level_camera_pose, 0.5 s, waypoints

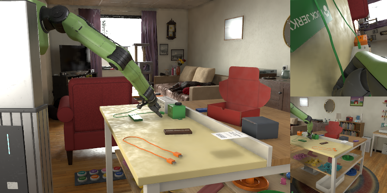R 86 369 1520, 61 77 17, -25 -1 97, 0, tips 16 40 124, 17 51 125, 7 45 63, -10 43 56. Base. Camera 387, 0 17 99, 100 1 0
R521592630561577517475499597000t500500500i500500500m500500500r500500500 B500500500

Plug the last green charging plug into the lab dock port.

R516592629557581513479499598000t500505498i501495498m500499502r500499502
